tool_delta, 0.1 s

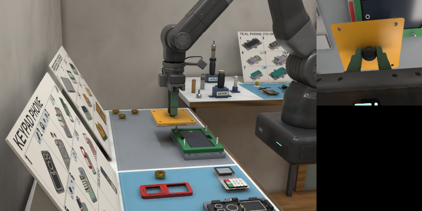R 50 326 1105, 0 100 0, 19 0 -98, 29. Base. Camera 424, 0 27 96, 100 -2 0

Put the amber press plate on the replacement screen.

R536538500500500501492 B500500500
